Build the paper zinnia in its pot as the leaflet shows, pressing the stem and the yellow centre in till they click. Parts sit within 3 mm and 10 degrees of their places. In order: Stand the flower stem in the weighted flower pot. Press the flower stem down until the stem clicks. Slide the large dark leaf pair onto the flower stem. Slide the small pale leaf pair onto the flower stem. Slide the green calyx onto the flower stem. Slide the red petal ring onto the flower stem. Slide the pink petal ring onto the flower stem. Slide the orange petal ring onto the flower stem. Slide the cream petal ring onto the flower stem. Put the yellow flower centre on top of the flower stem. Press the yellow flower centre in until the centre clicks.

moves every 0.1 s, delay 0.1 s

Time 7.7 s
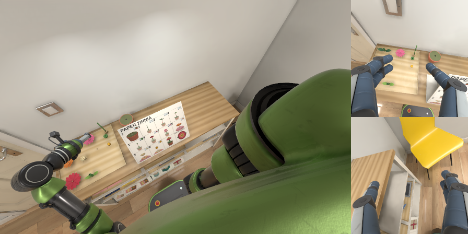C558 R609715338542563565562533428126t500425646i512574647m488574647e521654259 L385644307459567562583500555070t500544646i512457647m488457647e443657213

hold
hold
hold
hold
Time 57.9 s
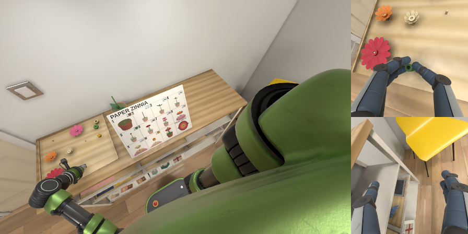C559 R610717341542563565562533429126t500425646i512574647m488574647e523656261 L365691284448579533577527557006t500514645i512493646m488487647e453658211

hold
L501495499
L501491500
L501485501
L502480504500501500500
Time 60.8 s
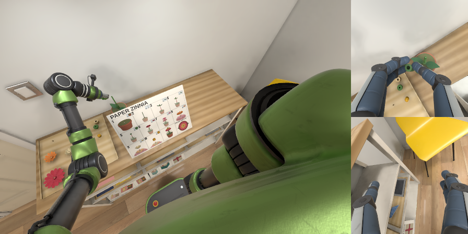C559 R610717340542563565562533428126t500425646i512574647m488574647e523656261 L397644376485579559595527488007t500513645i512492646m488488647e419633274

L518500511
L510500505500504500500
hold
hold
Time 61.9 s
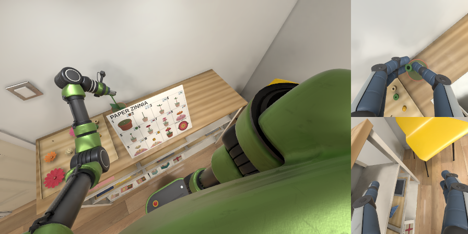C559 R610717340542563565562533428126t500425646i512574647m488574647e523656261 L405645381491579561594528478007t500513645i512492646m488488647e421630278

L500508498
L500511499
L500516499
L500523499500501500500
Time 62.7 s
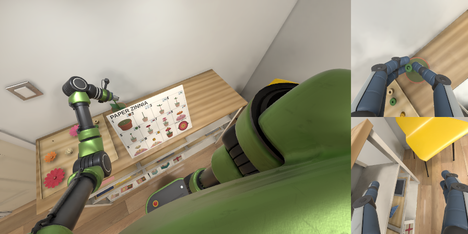C559 R610717340542563565562533429126t500425646i512574647m488574647e523656261 L405656381491578562593529476007t500513645i512492646m488488647e423634274

L500534499500507500500
L500528499500506500500
L500520499
L500511499
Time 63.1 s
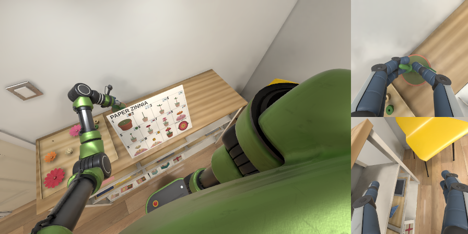C559 R610717340542563565562533428126t500425646i512574647m488574647e523656261 L405666381495578562591529470007t500514645i512492646m488488647e422635273

L500505499
hold
hold
hold
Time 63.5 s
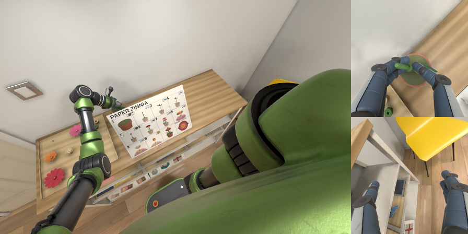C559 R610717340542563565562533429126t500425646i512574647m488574647e523656261 L405669381496578562590529469007t500514645i512492646m488488647e422635273

hold
Lt500499500m500501500
Lt500499500m500501500
Lt500502500i500498500m500498500
Lt500503500i500497500m500497500
Lt500504500i500495500m500496500
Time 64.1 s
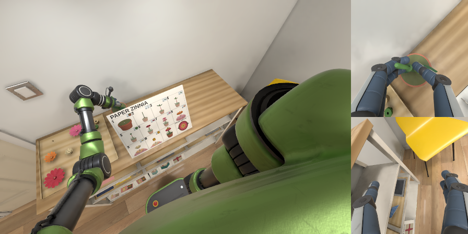C559 R610717340542563565562533428126t500425646i512574647m488574647e523656261 L405669381496578562590529469008t500515646i512492646m488487647e422635273

Lt500505500i500492501m500495500
Lt500503500i500492501
hold
Li500497500
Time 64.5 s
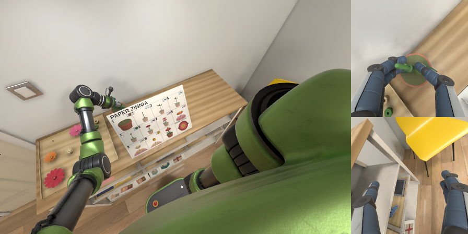C559 R610717340542563565562533428126t500425646i512574647m488574647e523656261 L405669381496578562590529469018t500519646i512486646m488483647e422635273

hold
hold
Lm500500499
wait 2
L500492498t500508500i500492500m500492500
L500483498t500510500i500490500m500490500
L500467499t500509500i500491500
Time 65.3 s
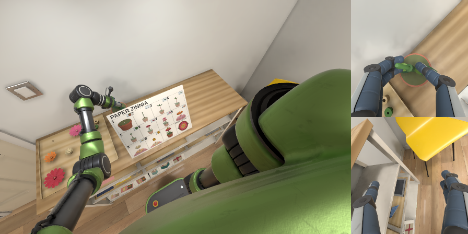C559 R610717340542563565562533428126t500425646i512574647m488574647e523656261 L405668381496578562590529469028t500523646i512478647m488478646e422635273

L500454499
L499444498
L496443495500499500500
L484458484501496498500
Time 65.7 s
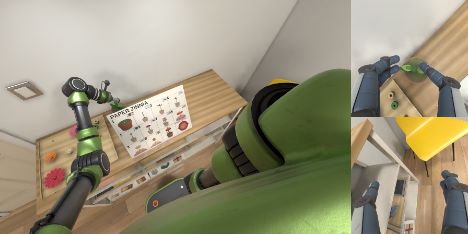C559 R610717340542563565562533428126t500425646i512574647m488574647e523656261 L405657381496578562590529469041t500530646i512471647m488472646e421633275

L470480472503491497500
L459504462503488496500
L454520458504486496500
L455531458504487496500
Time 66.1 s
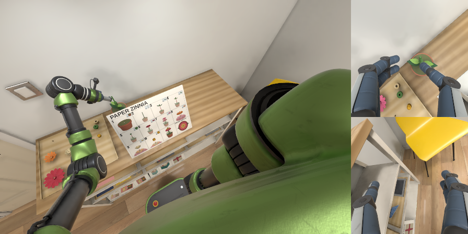C559 R610717340542563565562533429126t500425646i512574647m488574647e523656261 L396649373493577563594527477042t500530646i512471647m488471646e418634272

L457538460504487496500
L460544463503488497500
L463549465503488497500
L465552467503489497500
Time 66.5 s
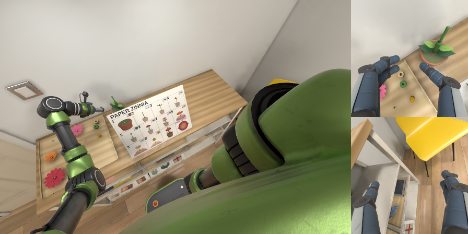C559 R610717340542563565562533429126t500425646i512574647m488574647e523656261 L383660362488575565597524491042t500530646i512471647m488471646e417642260

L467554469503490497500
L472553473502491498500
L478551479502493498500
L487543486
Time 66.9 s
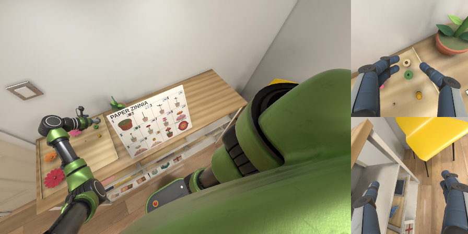C559 R610717340542563565562533429126t500425646i512574647m488574647e523656261 L373675354484574566598521501042t500530646i512471647m488471646e418647250

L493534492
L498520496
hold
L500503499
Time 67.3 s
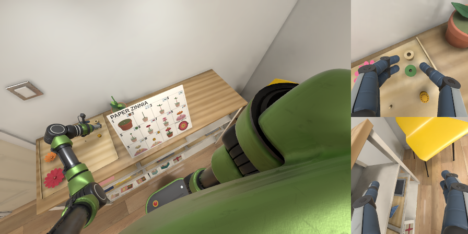C559 R610717340542563565562533429126t500425646i512574647m488574647e523656261 L370687351482573566598520505042t500530646i512471647m488471646e418648247

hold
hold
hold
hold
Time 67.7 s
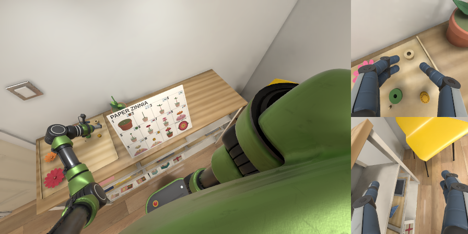C559 R610717340542563565562533429126t500425646i512574647m488574647e523656261 L370688351482573566598520505042t500530646i512471647m488471646e418648247

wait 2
L499497494
L496495488
L492493478499499500500
L488494470
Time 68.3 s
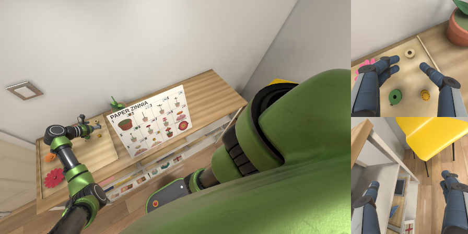C559 R610717340542563565562533428126t500425646i512574647m488574647e523656261 L369687349482573566598520505042t500530646i512471647m488471646e418649246

L486497466
L486501465499500500500
L488503470499500500500
L491505476
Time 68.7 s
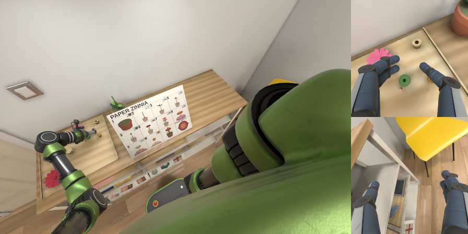C559 R610716340542563565562533429126t500425646i512574647m488574647e523656261 L365686339481574565598520505042t500530646i512471647m488471646e419650242

L494503486
hold
hold
hold
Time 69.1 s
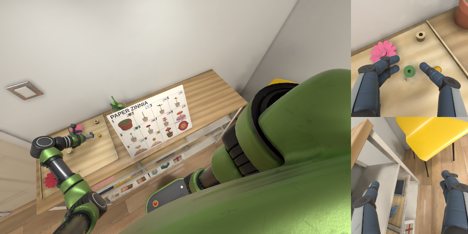C559 R610716340542563565562533429126t500425646i512574647m488574647e524656261 L363687335481574564598520505042t500530646i512471647m488471646e419651240

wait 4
L501500498500498500500t500498500i500502500m500501500
L500502498500495500500t500493498i500505499m500504499
L500505497500491500500t500497500i500502500m500502500
L500507496500488500500t500500501
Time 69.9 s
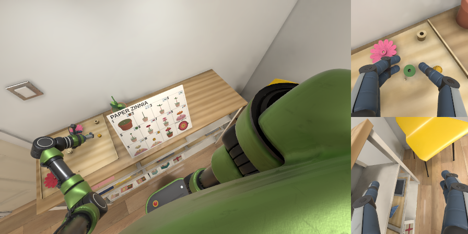C559 R610717340542563565562533429126t500425646i512574647m488574647e523656261 L363688334480574564598520508036t500526645i512474646m488473646e419651239

L500510496500487500500t500502501
L500512496500489500500
L500512497
L500510498500496500500
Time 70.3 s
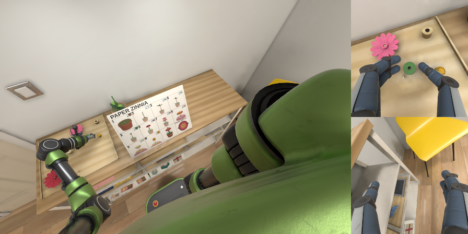C559 R610717340542563565562533429126t500425646i512574647m488574647e523656261 L362691333472575560596520520037t500528646i512474647m488473646e423653237

L501507499
hold
hold
hold
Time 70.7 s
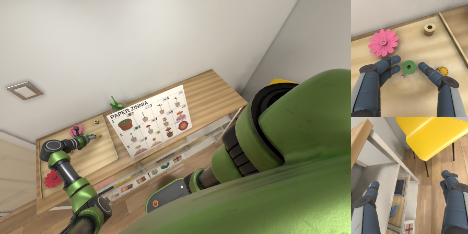C559 R610717340542563565562533429126t500425646i512574647m488574647e523656261 L362694333471575560596520522037t500528646i512474647m488473646e424653236

hold
Lt500494500i500505500m500504500
hold
Lt500494500i500505500m500504500
L500499499t500495500i500505500m500504500
Li500505500m500504500
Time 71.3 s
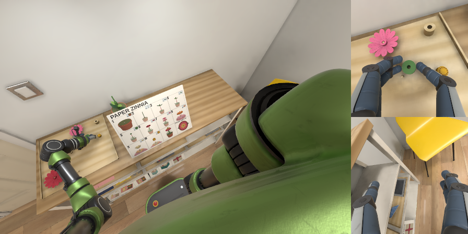C559 R610717340542563565562533429126t500425646i512574647m488574647e523656261 L362694333471575560596520522028t500522646i512478647m488477646e424653236

Lm500504500
Lt500497499i500501500m500501500
hold
Lt500496499i500501500m500502500
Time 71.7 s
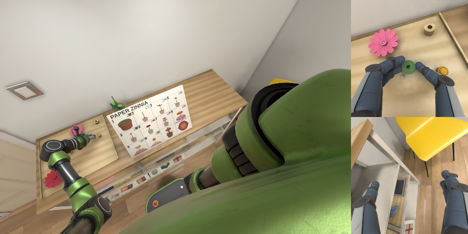C559 R610717340542563565562533429126t500425646i512574647m488574647e523656261 L362694333471575560596520522023t500520646i512482647m488479647e424653236

Lm500504499
hold
hold
L500495499
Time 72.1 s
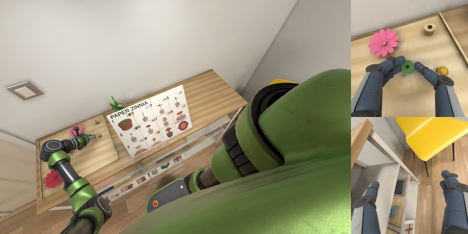C559 R610717340542563565562533429126t500425646i512574647m488574647e523656261 L362694333471575560596520522021t500518645i512483647m488478647e424653236

L501490500
L501483501
L503477502500501500500
L507465507500502500500
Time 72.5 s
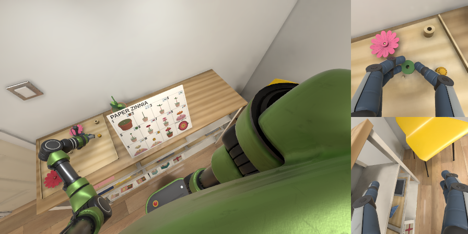C559 R610717340542563565562533429126t500425646i512574647m488574647e523656261 L362692333471575560596520522021t500518646i512483647m488478647e424653236

L512454512500504500500
L519446520500505500500
L526443527500506500500
L532445534500507500500
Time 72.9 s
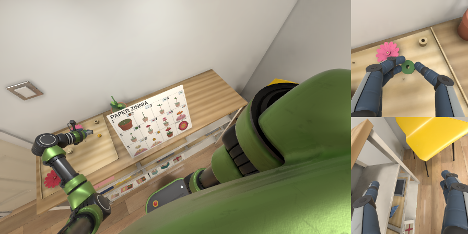C559 R610716340542563565562533429126t500425646i512574647m488574647e523656261 L365680336473575560596520519021t500518646i512483647m488478647e422652239

L537448540500508500500
L539452543500509500500
L541454544500510500500
L542457545500510500500
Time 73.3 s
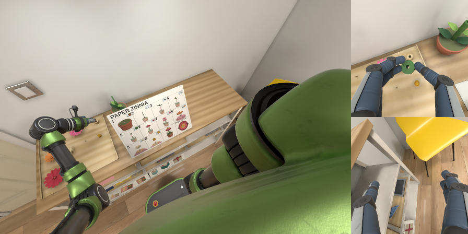C559 R610717340542563565562533428126t500425646i512574647m488574647e523656261 L375663348477575562597520512021t500518646i512483647m488478647e420649247

L543461546500510500500
L543466547501510500500
L543473547501510500500
L543481546501510500500
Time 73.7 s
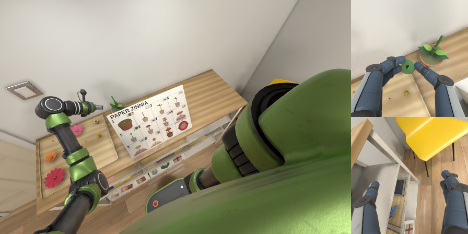C559 R610717340542563565562533428126t500425646i512574647m488574647e523656261 L388651362484575564598520501021t500518646i512483647m488478647e420643259

L541488544500509500500
L535494537500508500500
L527498528500506500500
L517500517
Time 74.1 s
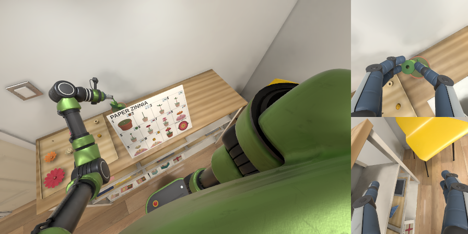C559 R610717340542563565562533428126t500425646i512574647m488574647e523656261 L401647376490575565598520492021t500518646i512483647m488478647e421637269

hold
hold
hold
hold
